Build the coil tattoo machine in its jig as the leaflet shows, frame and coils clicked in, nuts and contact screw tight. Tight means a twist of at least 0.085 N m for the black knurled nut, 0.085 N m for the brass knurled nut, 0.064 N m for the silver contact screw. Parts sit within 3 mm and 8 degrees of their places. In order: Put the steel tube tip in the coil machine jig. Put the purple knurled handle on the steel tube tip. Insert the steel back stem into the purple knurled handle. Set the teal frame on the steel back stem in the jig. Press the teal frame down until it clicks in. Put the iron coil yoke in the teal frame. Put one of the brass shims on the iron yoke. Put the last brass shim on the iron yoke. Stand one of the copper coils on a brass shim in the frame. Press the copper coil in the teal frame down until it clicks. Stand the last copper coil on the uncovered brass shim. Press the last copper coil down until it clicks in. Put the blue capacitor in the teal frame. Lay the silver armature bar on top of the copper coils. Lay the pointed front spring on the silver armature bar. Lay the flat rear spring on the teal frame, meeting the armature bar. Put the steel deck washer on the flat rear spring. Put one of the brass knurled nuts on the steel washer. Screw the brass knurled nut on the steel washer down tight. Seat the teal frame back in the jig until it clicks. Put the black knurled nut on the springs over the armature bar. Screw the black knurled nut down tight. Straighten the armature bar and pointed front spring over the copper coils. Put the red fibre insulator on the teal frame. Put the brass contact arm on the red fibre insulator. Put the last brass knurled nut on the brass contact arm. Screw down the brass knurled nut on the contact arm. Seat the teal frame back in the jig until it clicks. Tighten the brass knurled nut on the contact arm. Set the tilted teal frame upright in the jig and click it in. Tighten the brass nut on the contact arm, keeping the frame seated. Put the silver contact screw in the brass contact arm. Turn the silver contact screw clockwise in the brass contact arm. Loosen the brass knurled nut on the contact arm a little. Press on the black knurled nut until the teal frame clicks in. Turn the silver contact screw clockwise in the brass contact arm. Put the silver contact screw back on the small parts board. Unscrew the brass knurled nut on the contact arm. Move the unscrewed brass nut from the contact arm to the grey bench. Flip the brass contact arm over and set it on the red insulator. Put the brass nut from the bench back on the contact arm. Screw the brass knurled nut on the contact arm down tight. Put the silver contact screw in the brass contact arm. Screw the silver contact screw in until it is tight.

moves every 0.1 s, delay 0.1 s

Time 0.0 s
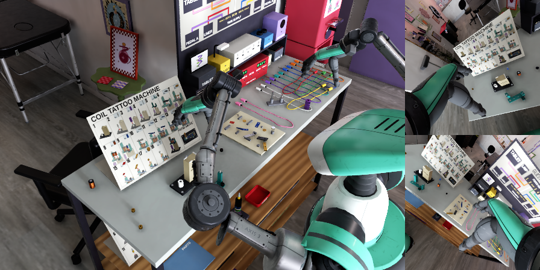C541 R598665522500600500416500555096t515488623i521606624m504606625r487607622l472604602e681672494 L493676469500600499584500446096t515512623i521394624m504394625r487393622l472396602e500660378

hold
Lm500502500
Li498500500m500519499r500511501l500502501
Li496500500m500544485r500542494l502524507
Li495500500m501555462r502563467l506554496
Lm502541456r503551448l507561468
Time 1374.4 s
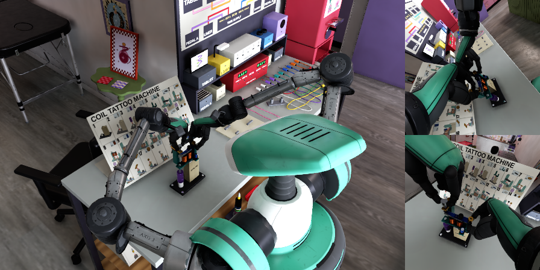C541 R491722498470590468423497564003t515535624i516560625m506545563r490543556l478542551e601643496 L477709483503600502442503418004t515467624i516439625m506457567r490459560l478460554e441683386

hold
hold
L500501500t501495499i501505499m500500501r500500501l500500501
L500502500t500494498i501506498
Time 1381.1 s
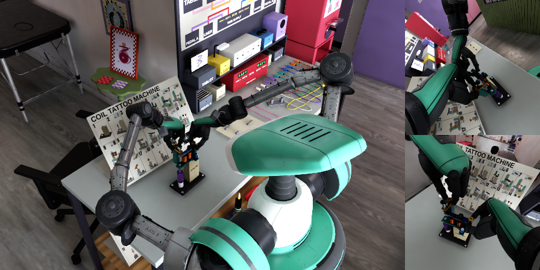C541 R491722498470590468423497564003t515535624i516560625m506545563r490543556l478542551e601643496 L474712487503600502421504439004t515467624i515440626m507456574r490460566l479461559e445686394

Lt500498499i501506498
Lt500493497i501509497m500500498r500499498l500500499
Lt501492497i502511497m500500497r500500497l501500497
Li502510497m500500497
Lm500500497r500500497l501500497
Lm500500497r500500497
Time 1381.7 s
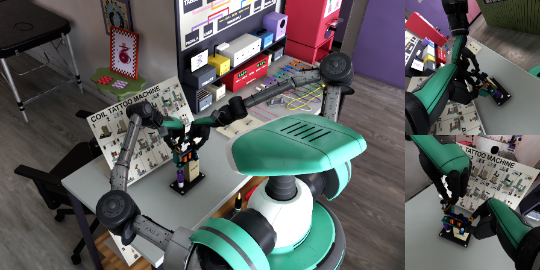C541 R491722498470590468423497564003t515535624i516560625m506545563r490543556l478542551e601643496 L474712487503600502421504439002t515466624i516442626m507456571r490460562l479461556e445686394

Lm500500497l500500498
Lt502484495i502517494m500500497r500500497l500500498
Lt504474489i505528487m500500497l500499498
Lt504469486i506532483m500500497
Lt504470486m500500497r499499498l500499499
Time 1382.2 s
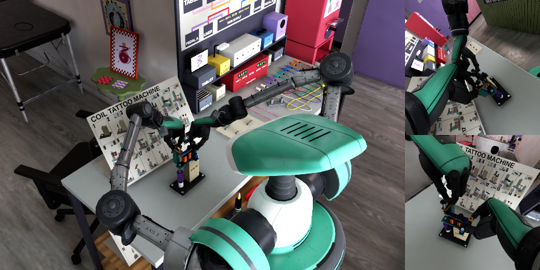C541 R491722498470590468423497564003t515535624i516560625m506545563r490543556l478542551e601643496 L474712487503600502421504439001t515465624i516443626m507456567r491460559l479461553e445686394

Lt504472487i506530485l500499499
Lt504474488i505528486m500499498l500499499
Lt504476490i505526488r500499499l500499499
Lt503478491i504524489l500499499
Lt503479492i504523490r500499499
L500499499500499500500t503481493i504521491r500499499
L501498499500494500500
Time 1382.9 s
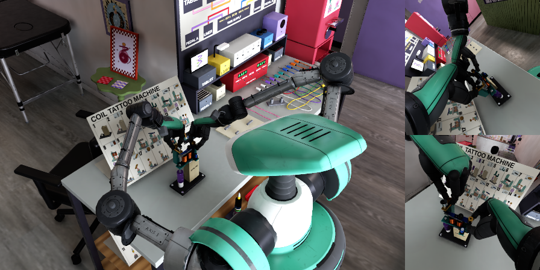C541 R491722498470590468423497564003t515535624i516560625m506545563r490543556l478542551e601643496 L474712487503600502421504439001t515465624i516442626m507455563r490458557l478458551e445686394

L501498499500489500500t503482494i503520492r500499499
L501498499500491500500
hold
hold
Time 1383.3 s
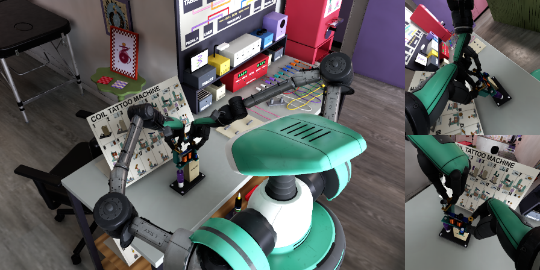C541 R491722498470590468423497564003t515535624i516560625m506545563r490543556l478542551e601643496 L474712487503600502428504431002t514465624i516443626m507455563r490457556l478458551e444685392

Lt505482494i504519493
Lt505483494i503518493
hold
Lt504485494i501517493
L500498499t504485495i503515494
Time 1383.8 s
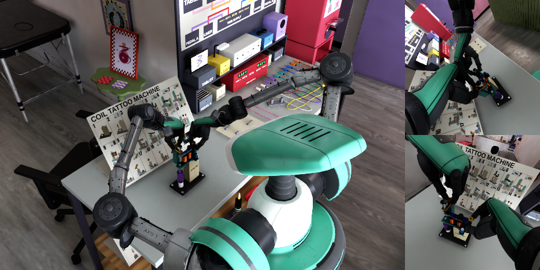C541 R491722498470590468423497564003t515534624i516560625m506545563r490543556l478542551e601643496 L474712487503600502428504431002t515466624i516443626m507455563r490457556l478458551e444685392

hold
Lt504481494i503518493
Lt505479492i503521491
L501498499500499500500t505478492i504522491
L501498499500494500500t505480492e497495494
L502498498500489500500t505481493i500521491
L501498498501491500500t505482493i503519492
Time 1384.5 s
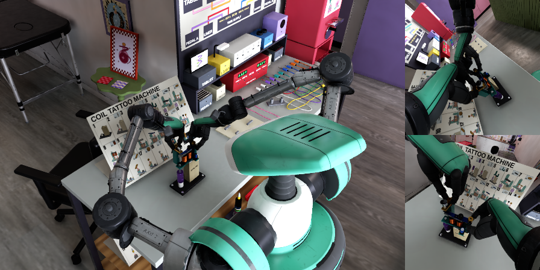C541 R491722498470590468423497564003t515534624i516560625m506545563r490543556l478542551e601643496 L474712487503600502430504429002t515465624i516443626m507455563r490457556l478458551e443685391

Lt505483494i503517493
L500499500500499500500t503484494
Lt501484494i503518493
Lt501482493i504519492
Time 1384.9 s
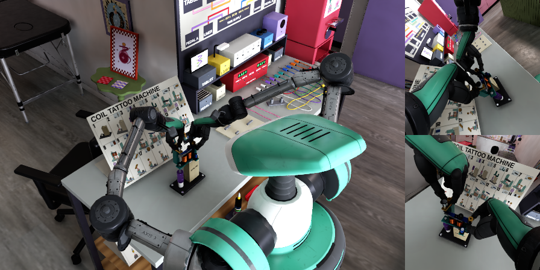C541 R491722498470590468423497564003t515535624i516560625m506545563r490543556l478542551e601643496 L474712487503600503436504423001t518465624i516443626m507455563r490457556l478458551e442684389

Lt500491497i502510497
Lt499500500i499500500
Lt500501500i497499500
Lt500502500i499499500
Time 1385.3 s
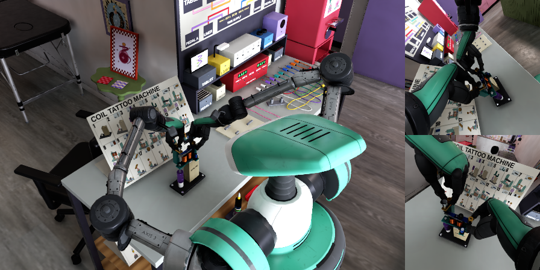C541 R491722498470590468423497564003t515535624i516560625m506545563r490543556l478542551e601643496 L474712487503600502436504423002t518465624i517442626m507455563r490457556l478458551e442684389

Lt500502500i499498500
Lt500502500i499498499
Lt499505500i498493499m500502503r500500503l501502502
Lt498504500i499495499m500501503r500501503l500501502
Lt498502500m500501507r500502507l501502506
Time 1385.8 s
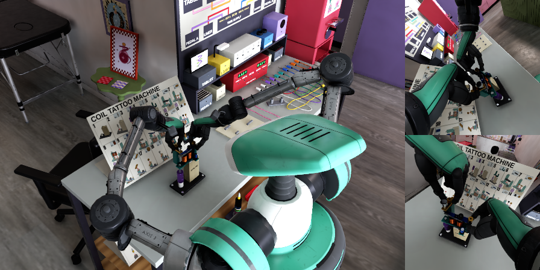C541 R491722498470590468423497564003t515535624i516560625m506545563r490543556l478542551e601643496 L474711487503600502436504423008t518469624i515439625m507455564r490457556l478459551e442684389

Lr500501504l500501504
hold
Lm499500502r500500502l500500502
Lt499500500m499500502
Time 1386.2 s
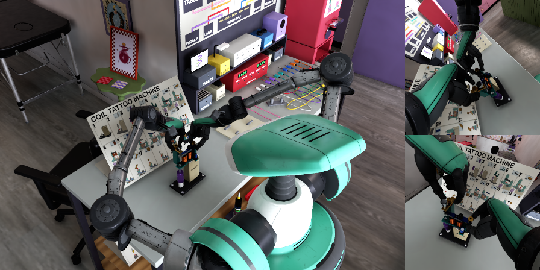C541 R491722498470590468423497564003t515535624i516560625m506545563r490543556l478542551e601643496 L474711487503600502436504423011t516472624i515435625m506457571r490459563l478461557e442684389

Lm500500502r500500502
Lm500500502r500500502l500500502
Lm500500502
Lm500500502
Lr500501501l501500500
hold
L500500499
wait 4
L501500500500502500500
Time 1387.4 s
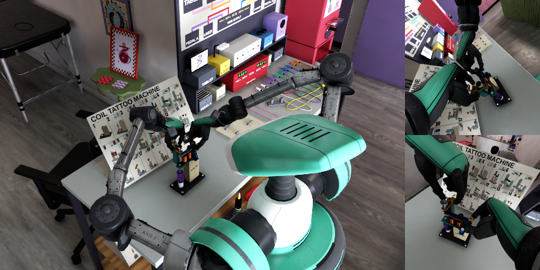C541 R491722498470590468423497564003t515535624i516560625m506545563r490543556l478542551e601643496 L474712487503600502436504423011t515472624i515435625m507457574r490460566l479461559e442684389

hold
L501499500500503500500
hold
L500499500500502500500
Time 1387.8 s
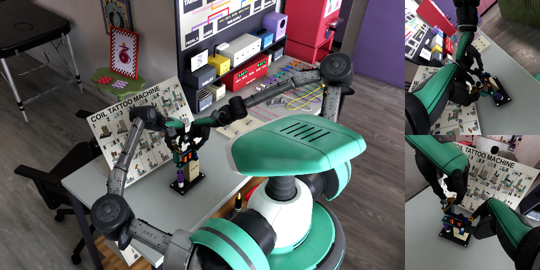C541 R491722498470590468423497564003t515535624i516560625m506545563r490543556l478542551e601643496 L474712487504600502434504425011t515472624i515435625m507457574r490460566l479461559e443684390

L500500499500502501500
L500500499500503501500
L500500499500503500500
hold
